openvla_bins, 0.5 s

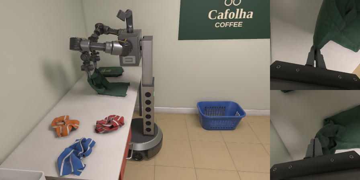R -433 -254 2053, 4 89 46, 99 2 -13, 2. L -453 -129 1836, 5 88 46, 100 -2 -8, 6. Base. Camera 1723, -4 -89 -46

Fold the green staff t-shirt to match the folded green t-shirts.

101 139 133 128 121 135 0 103 141 133 128 127 134 17 128 128 128
